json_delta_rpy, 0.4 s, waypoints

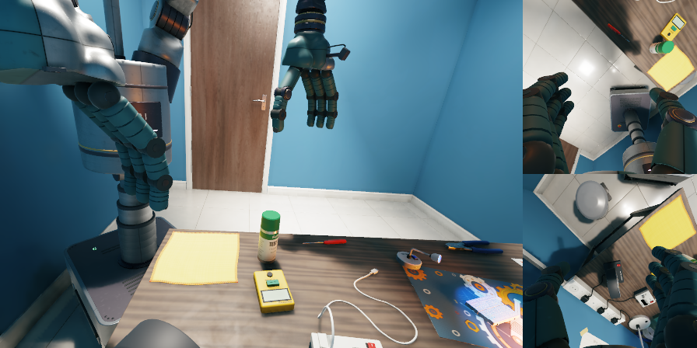R 761 -358 998, -1 0 -100, -10 100 0, 180, tips 0 -106 232, 37 102 235, 0 102 235, -37 102 235. L 713 235 1073, 7 0 -100, -6 -100 0, 180, tips 0 106 232, 37 -102 235, 0 -102 235, -37 -102 235. Camera 1106 -400 1161, -60 72 -34, 74 66 9

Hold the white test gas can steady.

{"right": {"position": {"x": 7.9, "y": 67.1, "z": 2.4}, "rotation": {"roll": -0.3, "pitch": 0.0, "yaw": 16.6}, "grip": 0.74, "thumb": {"thumb_x": 0.0, "thumb_y": 11.8, "thumb_z": -0.3}, "index": {"index_x": 0.0, "index_y": -20.5, "index_z": -0.5}, "middle": {"middle_x": 0.0, "middle_y": -20.6, "middle_z": -0.5}, "ring": {"ring_x": 0.0, "ring_y": -20.6, "ring_z": -0.5}}, "left": {"position": {"x": -5.7, "y": -22.8, "z": -44.1}, "rotation": {"roll": -1.0, "pitch": -12.8, "yaw": -9.4}, "grip": 0.76, "thumb": {"thumb_x": 0.0, "thumb_y": -10.9, "thumb_z": 0.2}, "index": {"index_x": 0.0, "index_y": 18.3, "index_z": -0.1}, "middle": {"middle_x": 0.0, "middle_y": 18.3, "middle_z": -0.1}, "ring": {"ring_x": 0.0, "ring_y": 18.3, "ring_z": -0.1}}}
